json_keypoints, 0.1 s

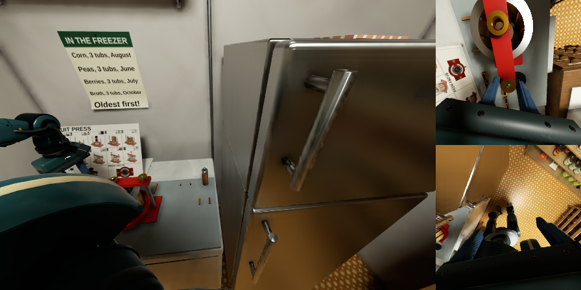R 282 -176 516, 0 1 -100, -9 -100 0, 110. L 126 632 210, 0 0 -100, -95 -31 0, 36. Base. Head 34 34. Camera 103 50 586, 69 47 -55, 56 -83 0
{"right": {"points": [282.2, -176.9, 636.0, 288.0, -111.6, 516.3, 276.0, -241.0, 515.7]}, "left": {"points": [125.6, 631.8, 330.4, 99.1, 623.5, 210.4, 152.3, 640.9, 210.5]}, "base": [0.0, 0.0, 0.000], "head": [0.595, 0.586]}

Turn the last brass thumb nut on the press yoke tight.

{"right": {"points": [282.4, -177.1, 635.8, 288.2, -111.8, 516.1, 276.1, -241.2, 515.5]}, "left": {"points": [125.8, 631.9, 330.5, 103.5, 615.4, 210.5, 148.1, 649.2, 210.6]}, "base": [0.0, -0.1, 0.000], "head": [0.593, 0.586]}
